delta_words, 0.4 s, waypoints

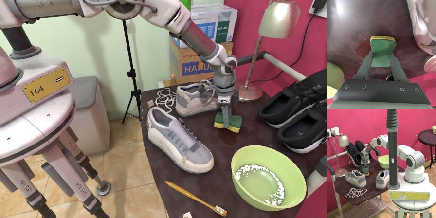R 230 498 503, 23 97 -3, 40 -6 92, 45. Camera 537, -3 65 76, 100 4 0

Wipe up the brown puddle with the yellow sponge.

R down 9 close 1
